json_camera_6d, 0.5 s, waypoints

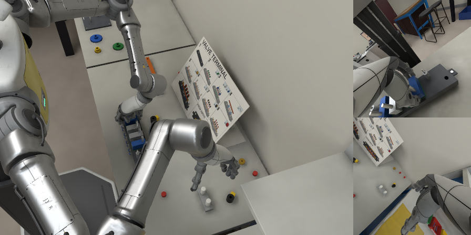R 94 170 938, -10 80 58, 83 -26 50, 104, tips 9 -10 133, 25 112 135, 6 113 135, -11 113 131. L -197 5 1429, -3 59 81, 95 -24 21, 53, tips 13 -15 134, 26 -84 135, 7 -85 135, -11 -46 60. Base. Camera 1221, 2 -60 -80
{"right": {"position": [0.094, 0.170, 0.938], "rotation": [-0.550, -0.536, 0.641, 0.829, -0.255, 0.498], "gripper": 0.104, "thumb": [0.009, -0.010, 0.133], "index": [0.025, 0.112, 0.135], "middle": [0.006, 0.113, 0.135], "ring": [-0.011, 0.113, 0.131]}, "left": {"position": [-0.197, 0.005, 1.429], "rotation": [-0.318, -0.772, 0.550, 0.948, -0.242, 0.208], "gripper": 0.053, "thumb": [0.013, -0.015, 0.134], "index": [0.026, -0.084, 0.135], "middle": [0.007, -0.085, 0.135], "ring": [-0.011, -0.046, 0.060]}, "base": [0.000, 0.000, 0.000]}

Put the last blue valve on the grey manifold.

{"right": {"position": [0.095, 0.170, 0.938], "rotation": [-0.550, -0.535, 0.641, 0.829, -0.255, 0.498], "gripper": 0.104, "thumb": [0.009, -0.010, 0.133], "index": [0.025, 0.112, 0.135], "middle": [0.007, 0.113, 0.135], "ring": [-0.011, 0.113, 0.131]}, "left": {"position": [-0.198, 0.006, 1.432], "rotation": [-0.319, -0.777, 0.543, 0.948, -0.247, 0.202], "gripper": 0.039, "thumb": [0.013, -0.017, 0.134], "index": [0.026, -0.084, 0.135], "middle": [0.007, -0.084, 0.135], "ring": [-0.011, -0.046, 0.060]}, "base": [0.000, 0.000, 0.000]}
